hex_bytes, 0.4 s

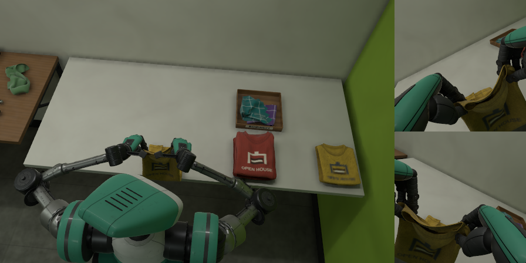R -73 1250 752, -26 95 15, 6 -14 99, 0, tips 15 47 121, 23 59 127, 2 54 125, -12 48 121, -27 50 110. L -193 1250 761, 29 95 11, -13 15 -98, 0, tips 15 -39 125, 21 -53 126, 5 -51 127, -12 -47 122, -28 -49 109. Base. Camera 2262, 2 82 57, 100 -2 0

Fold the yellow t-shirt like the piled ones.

8017FB7FD800800800FFF800800800800800800800800800800800800800800800800800800800800800FFF800800800800800800800800800800800800800800800800800800
